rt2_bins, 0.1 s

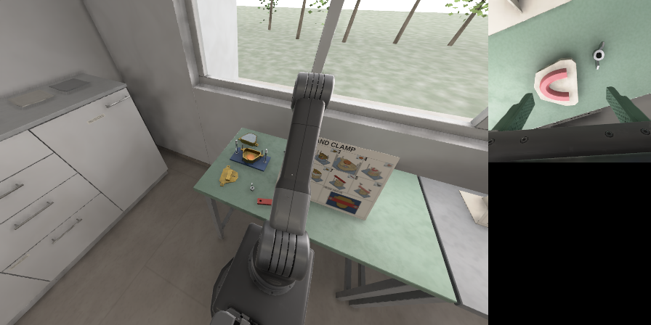R 729 42 940, 4 1 -100, 26 97 2, 104. Base. Camera -94 34 1564, 62 29 -73, 42 -91 0

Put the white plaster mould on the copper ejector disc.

0 128 122 122 128 129 127 14 128 128 128
